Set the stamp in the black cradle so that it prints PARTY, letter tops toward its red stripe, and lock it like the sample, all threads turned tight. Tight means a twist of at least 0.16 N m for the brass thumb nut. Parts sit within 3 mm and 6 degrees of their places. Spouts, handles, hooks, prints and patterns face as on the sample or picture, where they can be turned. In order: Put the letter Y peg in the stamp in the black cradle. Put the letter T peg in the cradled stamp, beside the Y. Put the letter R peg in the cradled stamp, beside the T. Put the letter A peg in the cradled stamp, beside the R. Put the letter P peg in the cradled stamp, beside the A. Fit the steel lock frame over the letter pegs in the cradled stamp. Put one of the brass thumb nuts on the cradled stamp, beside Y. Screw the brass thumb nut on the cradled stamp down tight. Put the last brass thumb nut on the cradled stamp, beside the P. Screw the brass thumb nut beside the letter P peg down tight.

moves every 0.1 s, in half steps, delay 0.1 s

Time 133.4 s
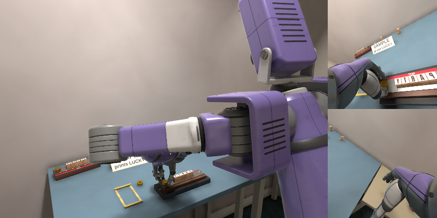C515 R616595521500600500451500587096t515488623i521606624m504606625r487607622e692560462 L501628443500600500566500425018t515470624i525437626m506437625r490460563e466559373

L501500498501600498500t501487497
L501500498500596500500r500500497e505470427
L500500500500584500500r500499497
L500500500501576498500t501488497
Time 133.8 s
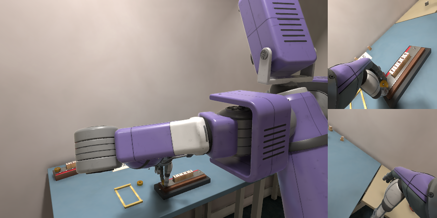C515 R616595521500600500451500587096t515488623i521606624m504606625r487607622e692560462 L502628443499600499501499400017t515469624i524437626m506437625r490459559e467553357

L501500498501570498500
L500500500501566498500r500499498e497478512
L500500500500564500500
L500500500499564502500e496500522
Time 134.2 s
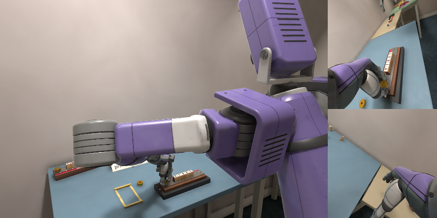C515 R616595521500600500451500587096t515488623i521606624m504606625r487607622e692560462 L501628443500600500453500412017t515469625i524437626m506437625r490458557e467549359

L500500500500570500500r500499499e497522525
L500500500501576498500
L502500501500584500500
L503500499500594500500
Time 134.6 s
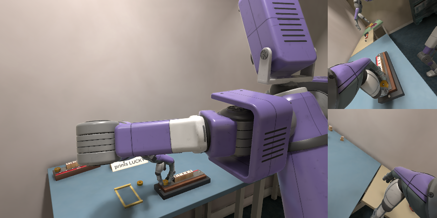C515 R616595521500600500451500587096t515488623i521606624m504606625r487607622e692560462 L501628443499600500413500452017t515469625i524437626m506437625r490457556e466553367

L503500499500600500500
L503500499500600500500e507504594
L501500498500602500500
L500500500499602502500
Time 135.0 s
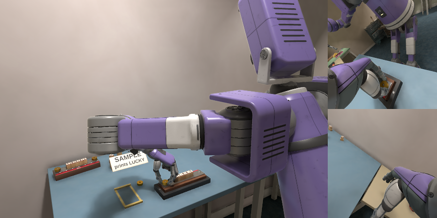C515 R616595521500600500451500587096t515488623i521606624m504606625r487607622e692560462 L501628443501600501403500526017t515470625i524438626m506437625r490457556e467555386

L501500498499600502500e522496585
L501500498499600502500
L500500500499600502500e526484572
L501500498499600502500
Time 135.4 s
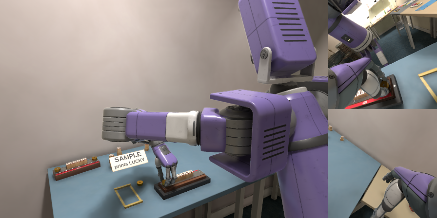C515 R616595521500600500451500587096t515488623i521606624m504606625r487607622e692560462 L502628443501600500447500585017t515470625i524438626m506438625r490457556e472553402

L501500498501604503500e522484548
L499500497501600503500
L498500499501586503500t500493498i499504499m500502499e517484530
L500500500501562503500t499500500i500501500m500499500
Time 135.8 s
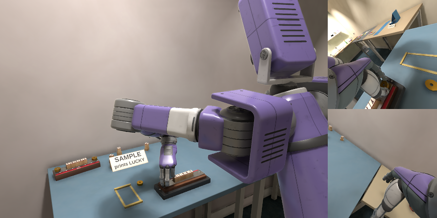C515 R616595521500600500451500587096t515488623i521606624m504606625r487607622e692560462 L502628443501600500517500598018t516470625i524438626m506438625r490457556e476550411

L500498500501538503500t500501500i500499500
Lt500502500i500499500m500498500
L500500500500504500500t500502500i500498500m500498500
Lt500502500i500497500m500497500
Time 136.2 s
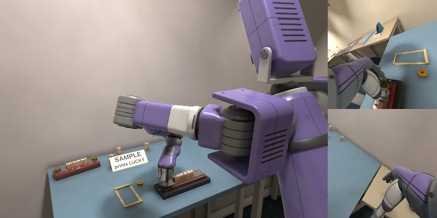C515 R616595521500600500451500587096t515488623i521606624m504606625r487607622e692560462 L502628443500600500534500594022t516473625i524436626m506435625r490457556e477549412

Lt499505499i500493499m500494500r500501504
Lt499503499i500495499m500496500r500502506
Lr500503507
L500498500500492500500r500501505
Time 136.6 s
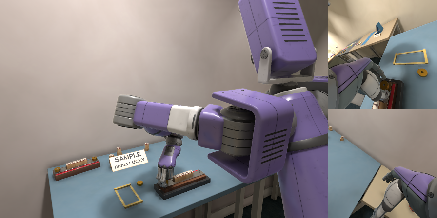C515 R616595521500600500451500587096t515488623i521606624m504606625r487607622e692560462 L502628443500600500534500594031t515476624i524430625m506431625r490459561e477549412

L500490500500478500500r500500504
L498486499500456500500
L498492499500428500500r500500502
L500498500500406500500e482508467
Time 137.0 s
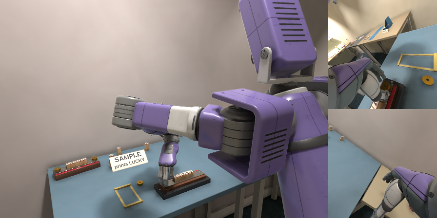C515 R616595521500600500451500587096t515488623i521606624m504606625r487607622e692560462 L502626443500600500500500600031t515476624i524430625m506431625r490459565e475550409

L500500500500402500500
L500500500501400498500e477506450
L500500500501400498500
L498500499500400500500
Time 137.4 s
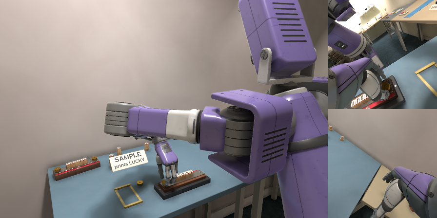C515 R616595521500600500451500587096t515488623i521606624m504606625r487607622e692560462 L502626443500600500431500572031t515476624i524430625m506431625r490460566e470552399

L498500499500398500500e477502423
L500500500502400501500
L501500498502402501500
L501500498501400498500e491496407
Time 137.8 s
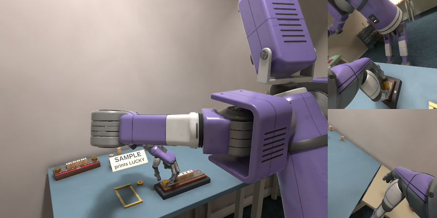C515 R616595521500600500451500587096t515488623i521606624m504606625r487607622e692560462 L501626443499600500400499503031t515476624i524430625m506431625r490460566e466552380

L501500498501398498500
L500500500502404501500
L501500498502414501500e505492434
L501500498502424501500
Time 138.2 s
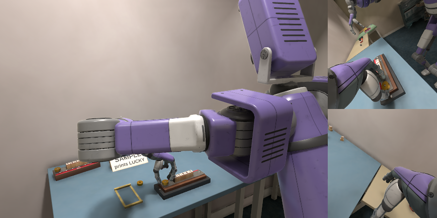C515 R616595521500600500451500587096t515488623i521606624m504606625r487607622e692560462 L501626443499600500423499436031t515476624i524430625m506431625r490460566e466551363

L503500499500426500500
L503500499501430498500
L502500501501432498500e507524470
L500502500500428500500
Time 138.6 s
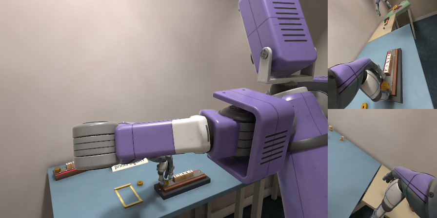C515 R616595521500600500451500587096t515488623i521606624m504606625r487607622e692560462 L502626443500600500466500406031t515476624i524430625m506431625r490460566e467553355

L498500499500424500500e504530491
L499498502502422501500
L499500502502410501500
L498498504502404501500
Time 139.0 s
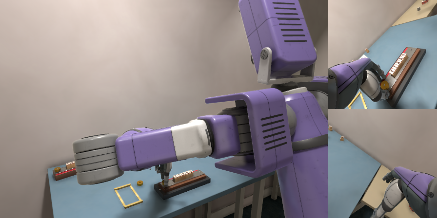C515 R616595521500600500451500587096t515488623i521606624m504606625r487607622e692560462 L502626442500600499518499402031t515476624i524430625m506431625r490460566e468557355

L498506504502424501500
L499514502499452502500t500498500i500503500m500502500
L500512500499476502500t500496500i500505500m500504500
L500506500t500496500m500504500
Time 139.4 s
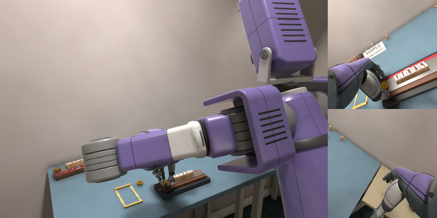C515 R616595521500600500451500587096t515488623i521606624m504606625r487607622e692560462 L501628443500600501563501423027t515475624i524432625m506432625r490460566e467565368

Lt500496500i499505500m500505500
L500502500498504499500t500496500i500505500m500505500
L500500500498516499500i500505500m500505500
L500500500500536500500t500501500i500501500m501500500
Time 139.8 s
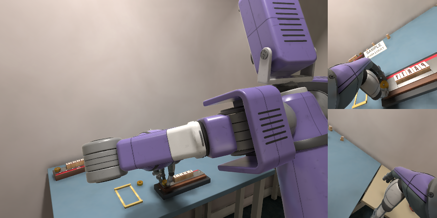C515 R616595521500600500451500587096t515488623i521606624m504606625r487607622e692560462 L501628443500600500561500421020t515472624i524436626m506437625r490460566e467565368

L501502498500566500500t500496499i499502499m500501499r500500499
L501502498498588499500t500491497i499504498m500503498r500500497
L501500498498590499500t501489497i499506498m499505498e503466455
L501500498501582498500t500491498i499507498r500500497e499460478
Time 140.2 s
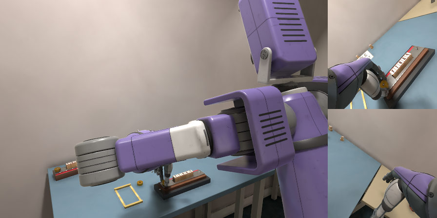C515 R616595521500600500451500587096t515488623i521606624m504606625r487607622e692560462 L501628443499600499505499400018t516470624i524436625m506437625r490460564e468558356

L501500498501576498500r500500497
L500498500501570498500
L500500500500568500500r500500497
L500500500500568500500e494492531
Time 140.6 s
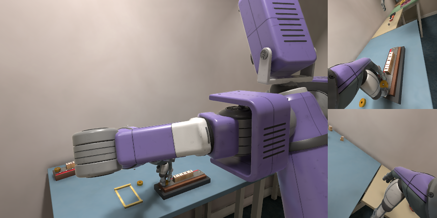C515 R616595521500600500451500587096t515488623i521606624m504606625r487607622e692560462 L501628443500600500453500412018t515470624i524437625m505437625r490460560e467554357

L500500500500572500500r500499497
L501498498500580500500
L503498499500586500500
L503500499500596500500r500499498e497504581
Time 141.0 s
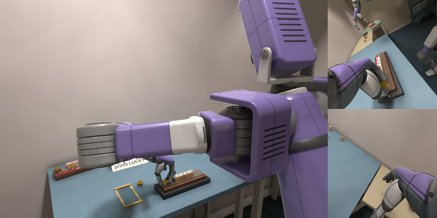C515 R616595521500600500451500587096t515488623i521606624m504606625r487607622e692560462 L501628443499600500416499445018t515470624i524437625m505437625r490459558e466554363

Re497508501 L503500499498602499500
L502498501498602499500
L501498498500604500500
L501500498500604500500e517500585
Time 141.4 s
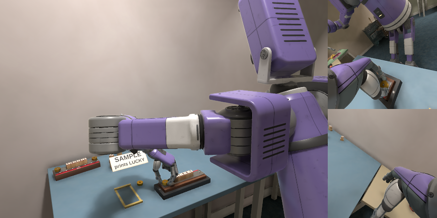C515 R616595521500600500451500587096t515488623i521606624m504606625r487607622e692561462 L502628443500600500404500529017t515470624i524438625m505438625r490458556e467556386

L500500500499602502500
L500498500499604502500e524492575
L501498498499602502500t499490497i499505499r500499500e526482567
L501498498499604502500t498490497i499504499
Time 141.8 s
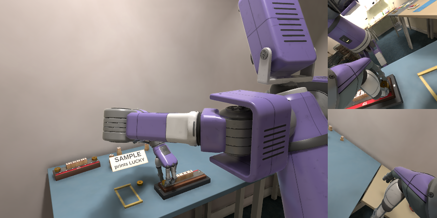C515 R616595521500600500451500587096t515488623i521606624m504606625r487607622e692561462 L502628443500600500452500588017t517471624i524438625m505439625r490458556e472554403

L500500500500586500500t498495499i500502500m500501500e520488542
L500500500500562500500t498500500i500499500m500501500r500501500
L503498499502534501500t498501500i500498500m500499500
L502500501502512501500t497502500i500497500m500498500
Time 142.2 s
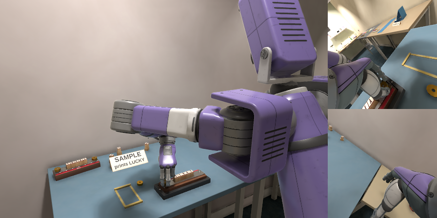C515 R616595521500600500451500587096t515488623i521606624m504606625r487607622e692561462 L501628443500600500498500600020t520472625i524437625m505438625r490458556e475552409

Lt497502500i500497500m500497500
L500500500500500500500t498503500i500496500m500497500
Lt498504500i500496500m500495500r500501504
Lt499502500i500496500m501496500r500502506
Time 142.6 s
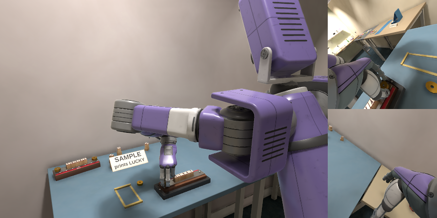C515 R616595521500600500451500587096t515488623i521606624m504606625r487607622e692561462 L502628443500600500500500600027t516476625i524433625m505434625r490458557e475552409

Lt499501500m501497500r500502506
L500498500500494500500r500501506
L500490500500478500500m500499500r500500504
L500486500500456500500
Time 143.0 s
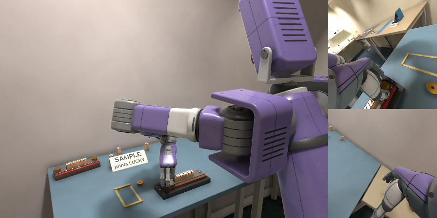C515 R616595521500600500451500587096t515488623i521606624m504606625r487607622e692561462 L502627443500600500492500600031t516477625i524430625m506431625r490460565e475552408

L500490500500430500500r500500501e484500468
L500498500500410500500r500500501e480502458
L500500500500404500500
L498500499500404500500
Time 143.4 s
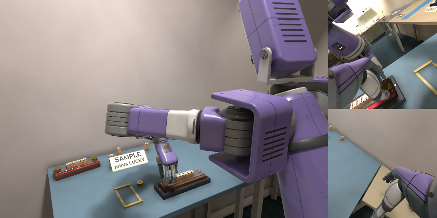C515 R616595521500600500451500587096t515488623i521606624m504606625r487607622e692561462 L502626443499600500435500576031t516477625i524430625m506430625r490460566e471553399

L499500497501404498500e478502430
L500504500501412498500
L500510500500438500500
L500512500500460500500t499495500i500504500m500504500
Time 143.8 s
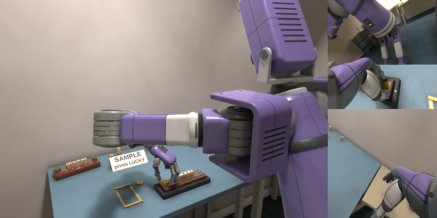C515 R616595521500600500451500587096t515488623i521606624m504606625r487607622e692561462 L502627443500600499403500523031t516477625i524430625m506430625r490460566e467554386

L500508500t499494500i500505500m500505500
L500506500503496499500i500505500m500505500
Lt500495500i500505500m500505500
L501500498500500500500t500495500i500505500m501500500
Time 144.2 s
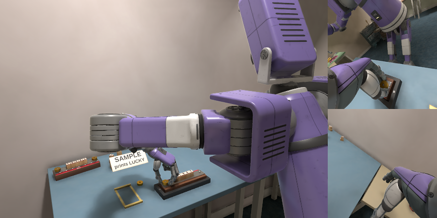C515 R616595521500600500451500587096t515488623i521606624m504606625r487607622e692561462 L502628443500600500401500515021t515471625i524436625m506435625r490460566e467554383

Lt500500499i500505500
L500500500500506500500t501492498i499502499m500504499
L500500500500516500500t502485495i499505498m499508497r500500497
L500500500500524500500m499508497
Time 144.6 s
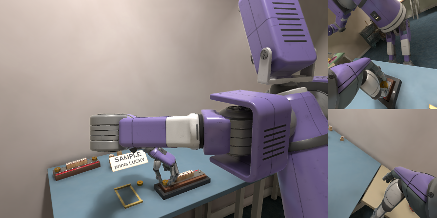C515 R616595521500600500451500587096t515488623i521606624m504606625r487607622e692561462 L502628443500600500402500520018t515470624i524438625m506436625r490460565e467554384

L500500500500526500500t502483495i499506498m499508497r500500497e504494524
L500500500500526500500t501483495i499507498m500508497r500500497
L500500500499526502500i499506498r500500497
L502500501499526502500t499485495r500500497
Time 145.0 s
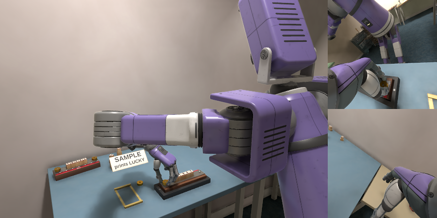C515 R616595521500600500451500587096t515488623i521606624m504606625r487607622e692561462 L502628443500600500408500539016t517469624i524438625m506437625r490460561e468554390

L500500500500526500500t498482494i499508497m500508497r500499497
L501500498500528500500t497480493i498509497m500509496
L501500498500528500500t497478492i498510496m500510496r500499498
L501500498500526500500i498510497m500509496r500499498
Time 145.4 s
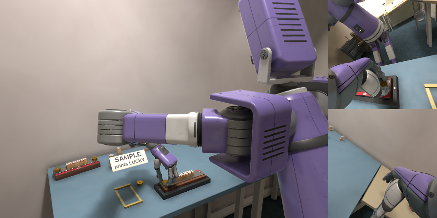C515 R616595521500600500451500587096t515488623i521606624m504606625r487607622e692561462 L502628443500600500416500555016t518469624i524438625m506438625r490459558e469554393

L500498500500526500500t496478492
L500498500500526500500r500499499e507494523
L501500498500528500500
L501500498499528502500
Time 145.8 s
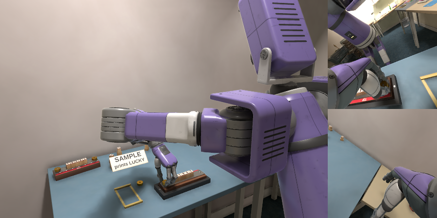C515 R616595521500600500451500587096t515488623i521606624m504606625r487607622e692561462 L501628443500600501429500570016t519469624i523438625m506438625r490458557e470554397

L501500498499528502500t494478492r500499499
L502498501500528500500
L500498500500528500500
L501500498500526500500t492478492m500508497
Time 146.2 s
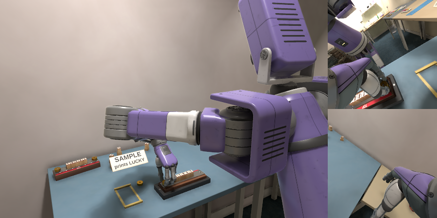C515 R616595521500600500451500587096t515488623i521606624m504606625r487607622e692561462 L501628443500600500447500585016t519469624i523438625m506438624r490457556e472554402

L503500499500528500500e508494517
L502500501498524499500
Lt490478492
L503500499500504500500
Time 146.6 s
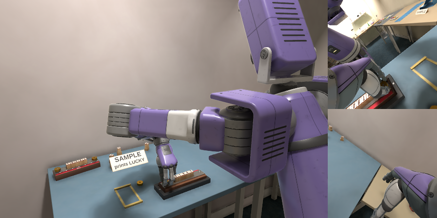C515 R616595521500600500451500587096t515488623i521606624m504606625r487607622e692561462 L501628443500600500460500592015t520468624i524438625m505438625r490457556e473553405

hold
Lt488479492i499509497
Lt494487496i499505498m501505498
L503498499t499498500i500501500m500501500
Lt500501500i500499500m500499500
Lt499501500i500498500m500498500
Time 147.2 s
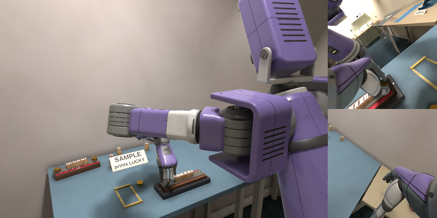C515 R616595521500600500451500587096t515488623i521606624m504606625r487607622e692561462 L502628443500600500460500592017t521470625i524438625m505438625r490457556e473553405

Lt498501500i500498500m500497500
Lt498502500i500497500m500497500
L500496500500494500500t497505499i500495500m500495500r500501503
L502490501500478500500t495506499i500495500r500501505
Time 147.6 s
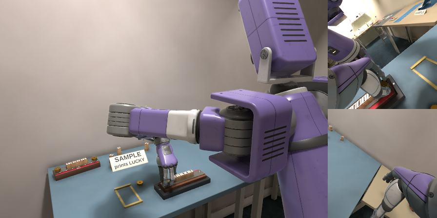C515 R616595521500600500451500587096t515488623i521606624m504606625r487607622e692561462 L502628443500600500460500592023t521472625i524435625m505434625r490457556e473553404

L502488501500458500500t494504499m501497500r500501505
L500492500500436500500t497501500r500501505e484496459
L498500499500428500500r500501505e483498457
L500510500500442500500r500501504
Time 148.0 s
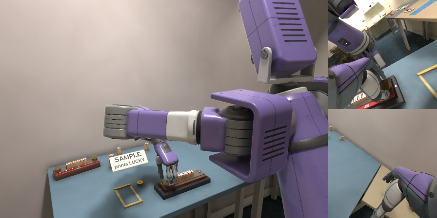C515 R616595521500600500451500587096t515488623i521606624m504606625r487607622e692561462 L502626443500600500429500570031t515477624i524431625m506431625r490459562e470553397

L500512500500462500500t500496500i500504500m500504500r500501503
L500508500501482498500t500495500i500505500
L500504500m500504500
L500502500t500496500i500505500m500505500
